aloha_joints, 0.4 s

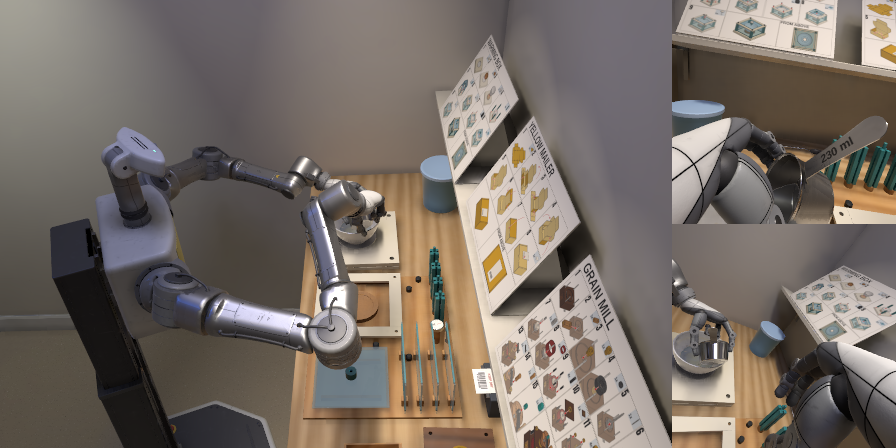R joints 72 60 -49 126 65 -71 48, 623 -98 353, 14 10 -99, 80 57 17, 40, tips 14 23 134, 26 79 135, 7 79 135, -11 44 71. L joints 39 59 -47 110 50 -27 72, 697 165 173, 10 -73 -67, -98 4 -19, 69, tips 11 -6 134, 26 -92 135, 7 -92 134, -12 -46 60. Torso joints 772. Base. Camera 133 -1331 1432, 24 74 -63, 93 -35 -6
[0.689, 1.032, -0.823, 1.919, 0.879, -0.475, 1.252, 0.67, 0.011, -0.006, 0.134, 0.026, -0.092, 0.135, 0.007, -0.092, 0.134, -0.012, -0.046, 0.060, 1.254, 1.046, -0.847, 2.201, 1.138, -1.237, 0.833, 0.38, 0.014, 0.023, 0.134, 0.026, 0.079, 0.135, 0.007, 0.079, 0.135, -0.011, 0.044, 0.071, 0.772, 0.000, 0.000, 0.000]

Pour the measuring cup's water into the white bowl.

[0.662, 1.051, -0.834, 1.875, 1.046, -0.299, 1.200, 0.52, 0.010, -0.034, 0.131, 0.024, -0.079, 0.135, 0.007, -0.079, 0.132, -0.012, -0.046, 0.060, 1.255, 1.046, -0.847, 2.201, 1.138, -1.237, 0.833, 0.38, 0.014, 0.024, 0.134, 0.026, 0.079, 0.135, 0.007, 0.078, 0.135, -0.011, 0.044, 0.071, 0.772, 0.000, 0.000, 0.000]
